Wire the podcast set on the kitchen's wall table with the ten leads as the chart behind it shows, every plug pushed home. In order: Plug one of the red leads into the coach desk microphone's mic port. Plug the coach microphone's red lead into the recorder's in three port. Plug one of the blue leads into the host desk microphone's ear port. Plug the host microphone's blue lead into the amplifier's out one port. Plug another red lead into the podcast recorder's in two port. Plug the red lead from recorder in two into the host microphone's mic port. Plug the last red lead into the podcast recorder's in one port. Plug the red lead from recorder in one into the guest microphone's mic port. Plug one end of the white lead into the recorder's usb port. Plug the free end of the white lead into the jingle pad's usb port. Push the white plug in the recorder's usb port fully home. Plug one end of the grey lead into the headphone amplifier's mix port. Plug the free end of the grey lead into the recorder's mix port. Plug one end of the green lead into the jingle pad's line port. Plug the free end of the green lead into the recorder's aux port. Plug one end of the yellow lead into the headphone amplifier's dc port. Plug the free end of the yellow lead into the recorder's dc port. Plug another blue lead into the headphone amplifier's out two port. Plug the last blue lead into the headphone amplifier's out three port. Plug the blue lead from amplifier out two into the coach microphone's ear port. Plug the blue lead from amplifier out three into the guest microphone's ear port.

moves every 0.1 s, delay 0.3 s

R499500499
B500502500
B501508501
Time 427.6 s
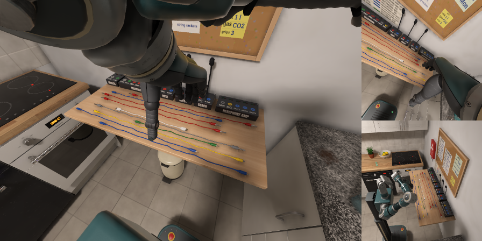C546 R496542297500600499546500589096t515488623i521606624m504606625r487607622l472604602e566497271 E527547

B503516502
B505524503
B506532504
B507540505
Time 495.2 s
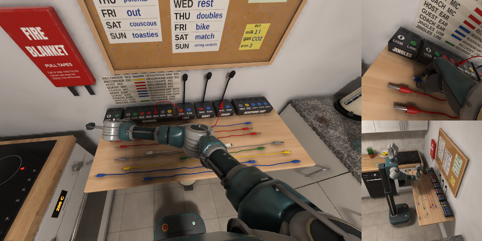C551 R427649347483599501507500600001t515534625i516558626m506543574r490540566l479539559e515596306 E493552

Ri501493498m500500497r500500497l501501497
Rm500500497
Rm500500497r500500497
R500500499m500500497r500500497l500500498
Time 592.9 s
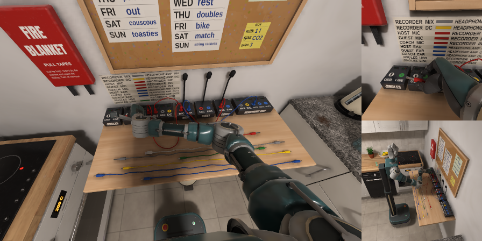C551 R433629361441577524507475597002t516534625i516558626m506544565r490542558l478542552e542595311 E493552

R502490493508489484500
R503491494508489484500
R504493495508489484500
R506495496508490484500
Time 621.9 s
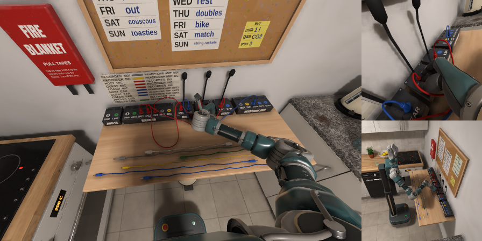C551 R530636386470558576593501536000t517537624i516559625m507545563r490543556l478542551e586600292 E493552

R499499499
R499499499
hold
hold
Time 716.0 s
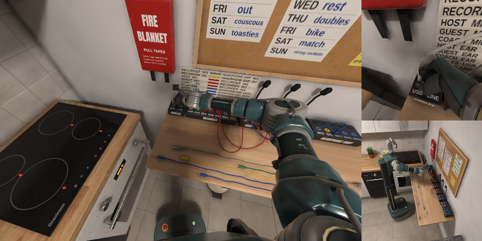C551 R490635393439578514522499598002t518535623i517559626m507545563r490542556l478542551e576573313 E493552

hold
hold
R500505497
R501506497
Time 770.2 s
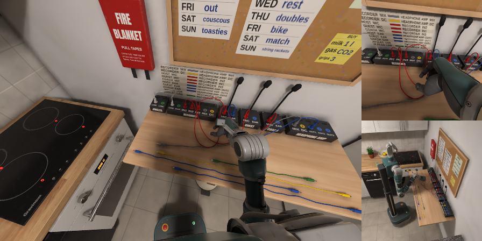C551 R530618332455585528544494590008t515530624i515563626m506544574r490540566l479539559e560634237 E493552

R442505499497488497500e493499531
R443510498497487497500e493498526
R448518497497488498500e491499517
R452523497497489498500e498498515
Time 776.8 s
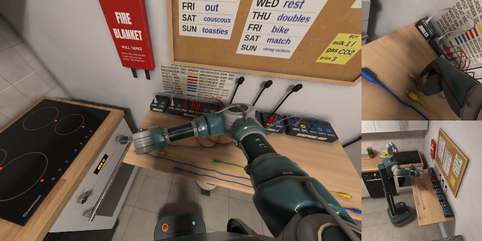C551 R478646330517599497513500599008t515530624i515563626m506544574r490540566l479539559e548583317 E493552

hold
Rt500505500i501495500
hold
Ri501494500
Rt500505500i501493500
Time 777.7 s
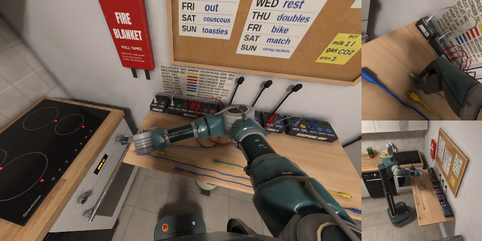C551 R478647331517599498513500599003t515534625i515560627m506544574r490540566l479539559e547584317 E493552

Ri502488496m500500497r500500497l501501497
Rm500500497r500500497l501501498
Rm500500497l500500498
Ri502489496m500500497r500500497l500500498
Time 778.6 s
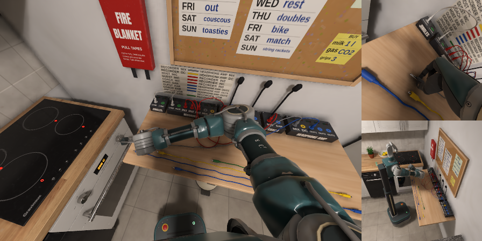C551 R478647330517599498513500599001t515535624i516559625m507544567r491540559l479540554e547584317 E493552

R501487503501499500500t501509497i501491497e503489504
R503481507502498500500t501506498i501494498m500501498
R506475513502498499500t501504499i501495499m500500501r500502500l500500501
R508470517502497499500t501505499r500501502
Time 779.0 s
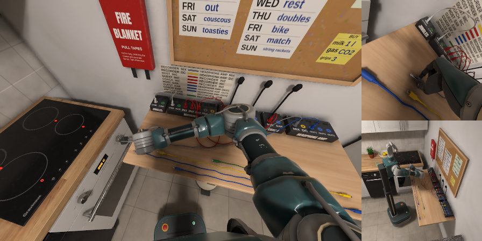C551 R478644331517599498512500599001t515535624i516559625m507544564r490541557l478541551e548582317 E493552

R510472522503496500500m500499502l500499502
R512478526503496500500m500500502
R514487530503497499500e519484501
R516493533503497499500e518485500
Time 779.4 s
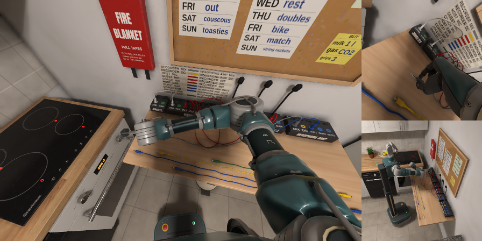C551 R482634338517598502508497600002t515535624i516559626m507544565r490542558l478541552e553575319 E493552

R517498535504496500500
R517499536504496500500
R517500536503496500500r500500501l501500501
R517499537503496500500t501506498i501494498l501500500
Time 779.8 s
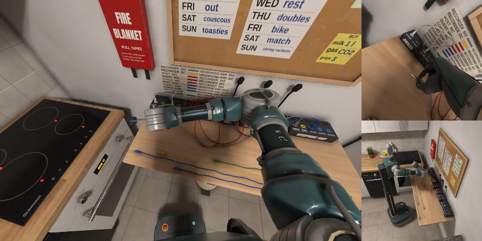C551 R488630352518598507503492600002t516535624i516559626m507544566r490542559l478540553e561569319 E493552

R517499536504496500500t501507498i501493498m500500499r500500499e514493497
R517499536504497500500t501508497i501492497l500501499
R516501533503497500500t501509497i501491497m500500498r500501498l500501498
R514504527503497500500t500510497i501490497m500500498r500501498
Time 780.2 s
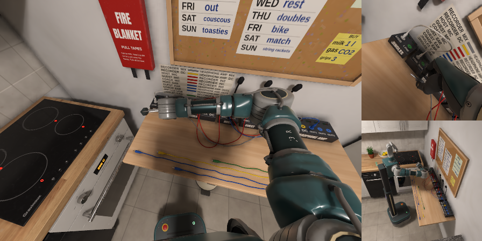C551 R495630367517598512498489599002t516535624i516559626m507544566r490542559l479540554e567567317 E493552

R510506519t500511496i501489496m500501498
R505507510t500509497i501491497m500501498
R501505503501499500500t500506498i501494498
Rt500505499i500496499m500499501r500500501l500500501
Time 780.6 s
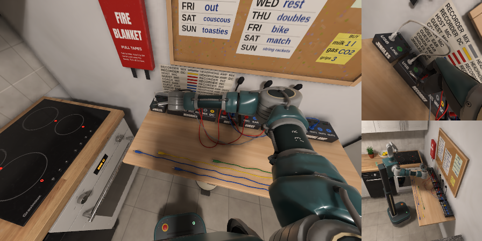C551 R501632379517597516494485599002t516535624i516559626m507545564r490542557l478541552e570567316 E493552

R499500499m500499502
Ri501495499m500499503r500499502l501499502
hold
hold
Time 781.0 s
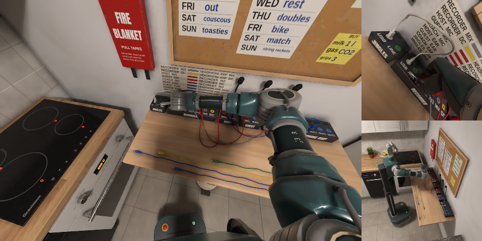C551 R502633380516597517493484599002t516535624i516559626m507545564r490542557l478541552e570568316 E493552

hold
hold
hold
hold
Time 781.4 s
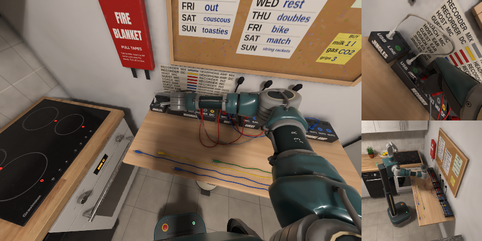C551 R501633380516597517493484599002t516535624i516559626m507544566r490541559l479540553e570568316 E493552

R500504498500499500500t500504499m500500501r500500501l500500501
R501508497500498500500
R502510497m500500502
R500508497500499500500t500504499
R499506498
R499505499500500498500i501496499
R498505499500501493500t500503499i500496499r500500501e487499505
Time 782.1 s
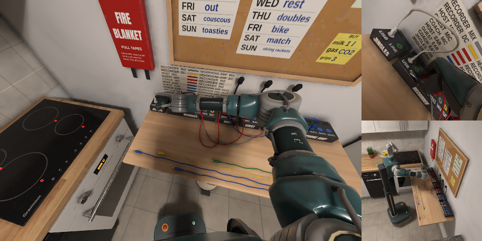C551 R502636380516597517491484598002t516535624i516559626m507544568r490542560l479540554e570570316 E493552

R497506498501502487500l500500501e478498508
R496505498501503483500
R496505498501503482500m499500501
R496506498501503481500r500499501
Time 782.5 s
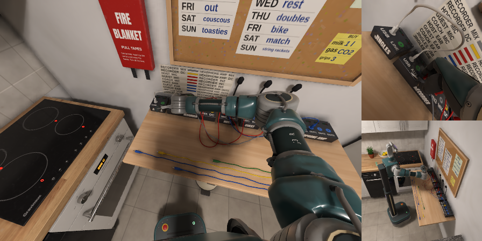C551 R502637380522596517491484598002t515535624i516560626m507544568r490541560l479540554e566569318 E493552

R497506497501503481500i501496499l501499501
R497506497501503481500
R498506498501503482500
R499506498501503483500e470503501
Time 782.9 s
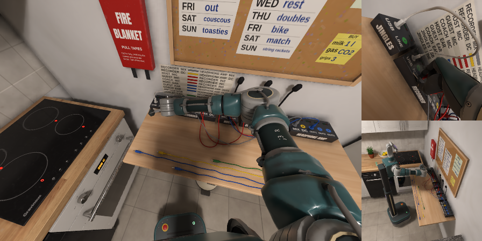C551 R501637380546587519491484598003t515535624i515560626m506544569r490541561l478540555e554569321 E493552

R499505498500503486500
R500504498500502491500
hold
hold
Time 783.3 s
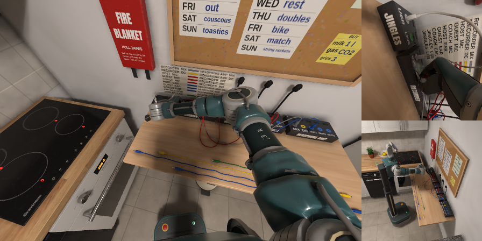C551 R501638380566573519491483598002t515535624i516560626m506544569r490541562l479539556e542570321 E493552

Rt501502500m500499501
Rt501504499i501494498
R501501498t502509497i502489496
R501499498t502515495i503483494m500500497r500501498l500501498
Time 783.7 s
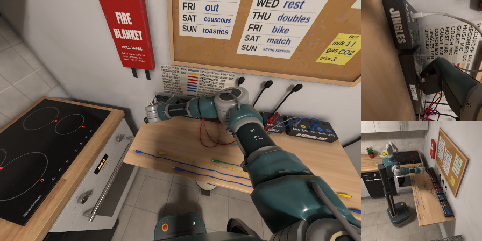C551 R501638380570570518491483598002t515535624i516560626m506544569r490541562l479539556e540571321 E493552

R500494497t502515495i503482493r500500497
R498488496t501515495l500501498
R498482494501501501500t501513496i502486495m500500497r499500497l500501498
R499481491502502503500t500508497i501491497l500501498
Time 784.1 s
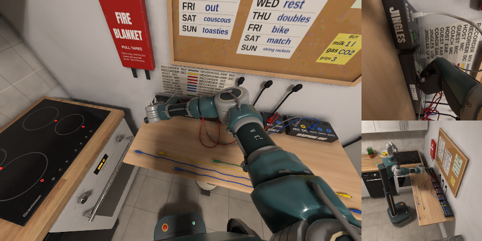C551 R501638380570570518491484598001t516536624i516560626m506543570r490541562l479540556e541571321 E493552

R503483489503503507500t500507498i501493498m500500497l500501498
R507484488505504511500m500501498r500501499
R512486489506506513500e525494499
R514488489507507515500r500502499e526495498
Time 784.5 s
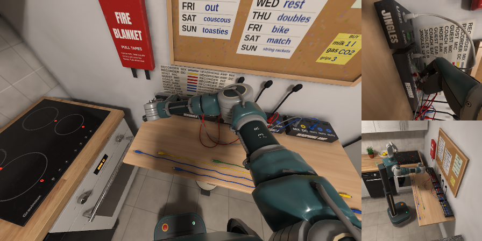C551 R501631377568571518493482598002t516535624i516559625m506544565r490541558l478541553e545567321 E493552

R514490490507507516500
R514491490507507517500
R514490490507508516500
R514491489507508516500
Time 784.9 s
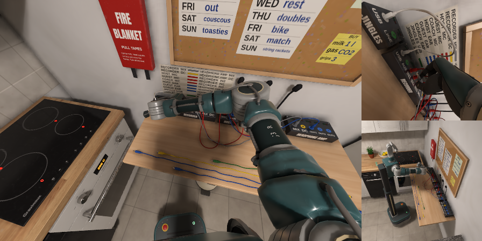C551 R505626373554582520505473596002t516535624i516559626m506545564r490542557l478542552e556565321 E493552

R514492490507507516500
R516494492507507516500
R518497493507507516500
R518498494508507516500e530504486
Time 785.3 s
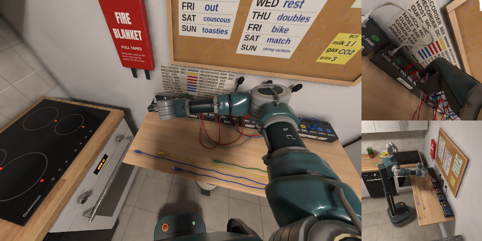C551 R510623369536590524522467592002t516535624i516559626m506545564r490543556l478542552e568567317 E493552

R518499494507507516500e529503485
R518499494507507516500e528504484
R519500494507507516500e528506482
R519500495508507517500e527506481
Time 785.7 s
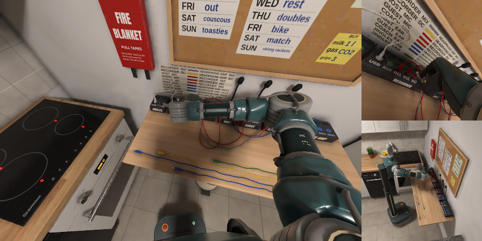C551 R516622368519593530537465586002t516535624i516559626m506545564r490543556l478542552e577568313 E493552

R518500498508507517500
R517501500507507516500
R517500503507507516500
R517500505507507516500
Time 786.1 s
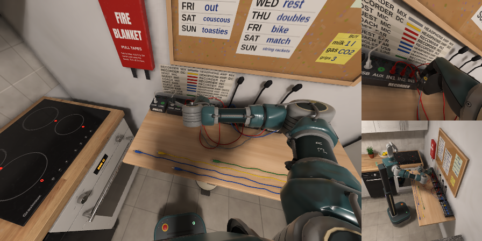C551 R523622366501592539553467578002t516535624i516559626m506545564r490543556l478542552e588570306 E493552

R516501506507506516500
R516501507508506516500
R516501507508507517500
R517501506507507517500e514500484
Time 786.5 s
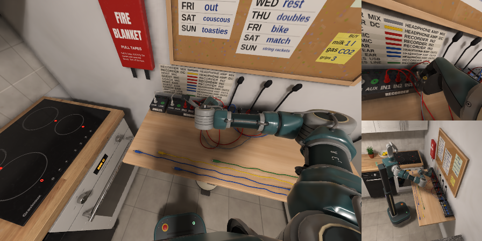C551 R530622368482585549569475568002t516535624i516559626m506545564r490543556l478542552e598573297 E493552

R516500506507507516500e512499486
R514501505507506514500
R510501503505505511500
R506500502504503507500
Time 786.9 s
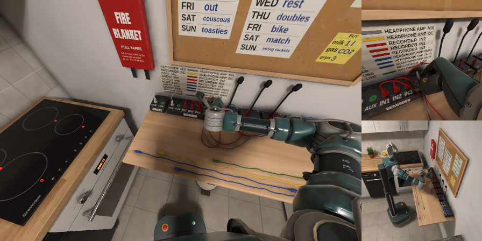C551 R537622372468573560580487559002t516535624i516559626m506545564r490543556l478542552e603574291 E493552

R503499501502502504500
hold
R499499499500500500500
hold
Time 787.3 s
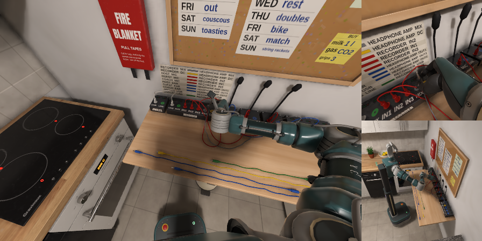C551 R541623374463564567585494553002t516535624i516559626m506545564r490543556l478542552e605575288 E493552

hold
hold
hold
R495502505501500499500t500509497i501491497
R491505511502500498500t501514496i502487496
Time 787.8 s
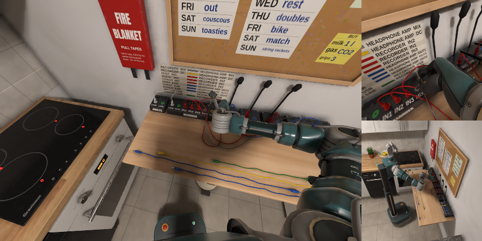C551 R541623374462564567585495553002t516535624i516559626m506545564r490543556l478542552e605575288 E493552

R488508515503500497500t501514495i502486495
R489509514503500497500m500500499
R492509508l500500499
R497507502
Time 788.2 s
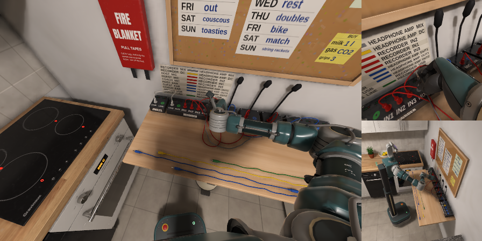C551 R538624378464563568585492553001t516535624i516559626m506545564r490543556l478542552e602577291 E493552

R499504499
hold
hold
hold
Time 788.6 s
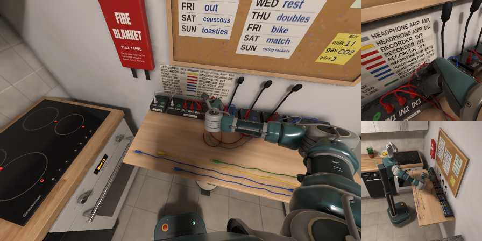C551 R537627381465563569585490552001t516535624i516559626m506545563r490543556l478542551e599580293 E493552

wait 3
R499500498501500500500
R499502498504500500500
R499504497506500501500
R499505498
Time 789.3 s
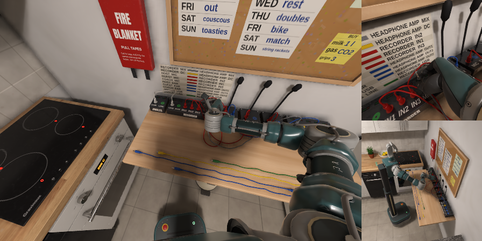C551 R536628381465563570585490552001t516535624i516559626m506545563r490543556l478542551e599580293 E493552

R500504498502500501500e500509495
R499504499e500510494
R499504498t501515495i503484494r500500499e500509495
R499502499t501518494i503481493
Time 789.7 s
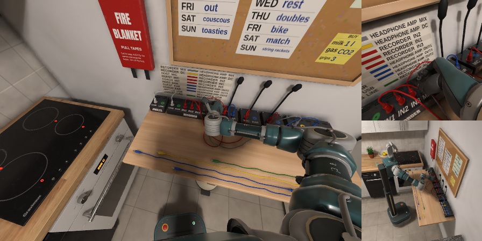C551 R537629381464558573585488552001t516536624i516559626m506545563r490543556l478542551e599582292 E493552

Rt501516494i503483493
R499500499t501518494i503481493
Rt502521492i504478491
Rt502524490i505475489
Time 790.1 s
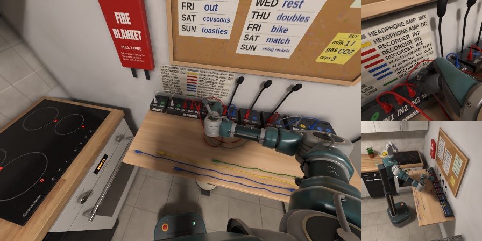C551 R537630381464558573585488552001t516536624i516559625m506545563r490543556l478542551e599584290 E493552

R499502499t503528488i506471486
R500506499t503526489i505472487e499506497
R500509499t502522491i504476490e499509495
R499510499t502525489i505473488e498511495
R499510498t502528487i505471485e497510496
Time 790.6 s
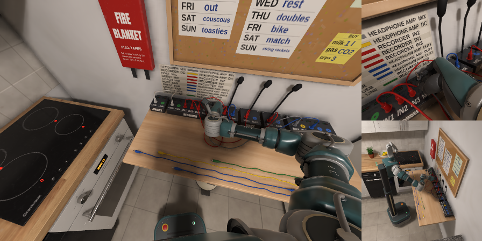C551 R537630381464558573585488552000t516536624i516558626m506545563r490543556l478542551e599585290 E493552

R499511498t502530487i504469484e497511495
R499512498e498510495
R499514497e497511495
R499517497t502529486e497511495
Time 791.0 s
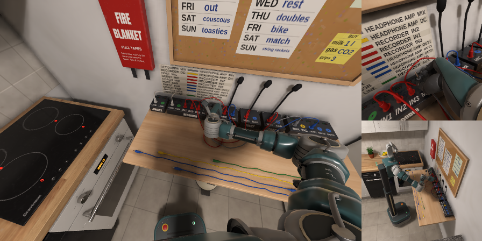C551 R537634381464558573585488552000t517536624i517558626m506545563r490543556l478542551e598589289 E493552

R499519498e496512494
R499519498e497510495
R499512499
R498508498
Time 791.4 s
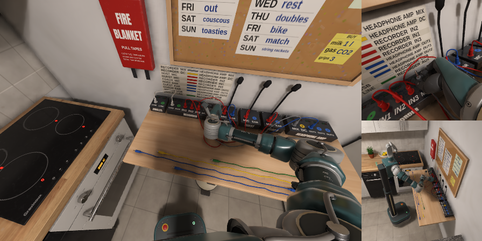C551 R537635382463556574585487552000t521538624i516559626m506545563r490543556l478542551e597593288 E493552

R497503498e500503497
R497500499e501504496
R497500498
hold
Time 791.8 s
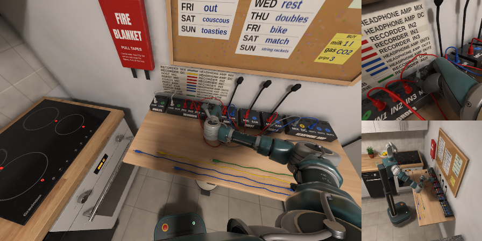C551 R537637382464557574585487551000t527543621i515560626m506545563r490543556l478542550e597594287 E493552

hold
hold
R498500499500500500500t494519492i506470486m500500501r500500501l500500501
R499500499t492507497i503483493m500499505r500499504
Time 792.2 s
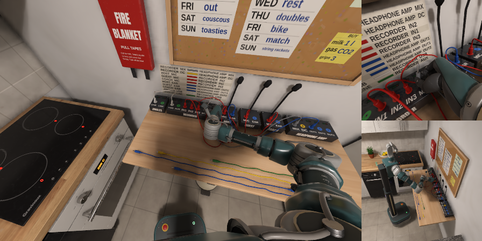C551 R537636381464558573585488552000t526543622i515560626m506545563r490543556l478542551e596594285 E493552

Rt492492502i500499498m500499510r500498508l501498505
Rt492487502i500505499m500500507r500498505l501498508
Rt490487502m500500503
Rt491489501m500500502r500500502l500499504
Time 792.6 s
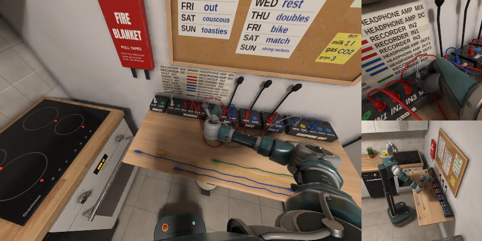C551 R537636381464558573585487551000t526541622i515560626m506544565r490542558l478542551e597594285 E493552

Rt492493501m500500502r500500502l500500503
Rr500500502
R500500499m500500502r500500502
Rl500500501
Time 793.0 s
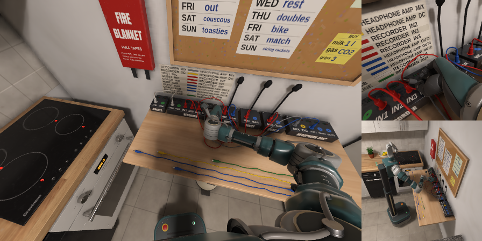C551 R537636381464558573585488552011t516528624i516564625m506544571r490541563l479539558e597594285 E493552

R500500499500499500500
R500499499500495500500
R500499501499490499500t498499499
R499498502498486499500
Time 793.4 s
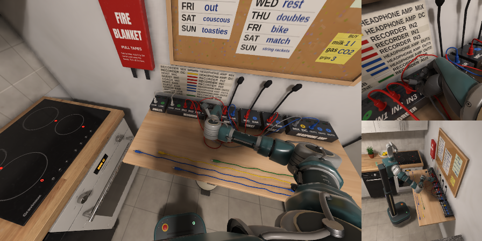C551 R537636381464558573585488552014t514526625i515565625m506543574r490541565l479539560e597594285 E493552

R499497502498483499500t499500499
R499496502498482500500l500500499
R499495502498483500500t500501500
R499496503498483500500r500499501
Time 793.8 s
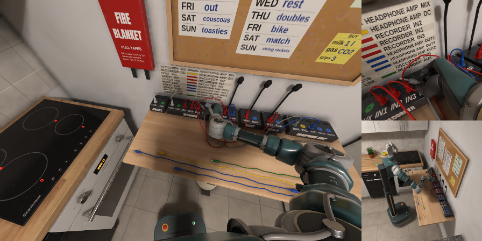C551 R536636382452560564574489566014t513526624i515565625m506543574r490541566l479539561e601590283 E493552

R498497504498482499500e508482501
R496499504497482499500t502501500
R495499505497483499500
R494500504498485500500
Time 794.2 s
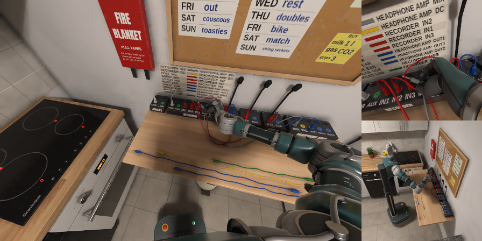C551 R535635383438562549556491582013t513527624i515565625m506543574r490540566l479539560e605584282 E493552

R495499504498487500500
R497499502499492500500
hold
R499500498
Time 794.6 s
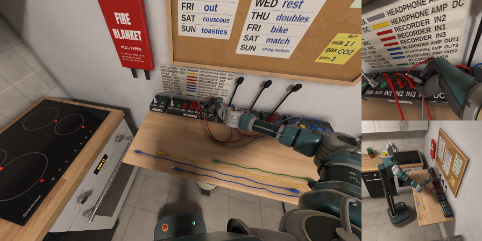C551 R533636384431563534539494592012t515527624i515565625m506543574r490540567l479539560e606580284 E493552

hold
hold
hold
hold
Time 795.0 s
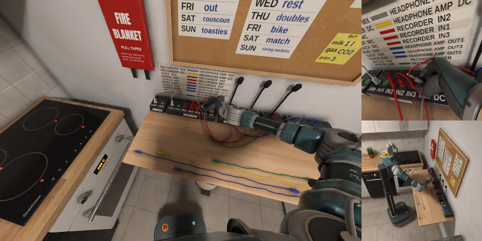C551 R533636384429564530535494594012t515527624i515565625m506543574r490540567l479539560e606577286 E493552

R498500499t500501500i500498500
R498501499t500503500i500496500
R498501499
Rt500503500i500496500
Rt500503500i500496500
Ri500496500
Rt500503500i501496500
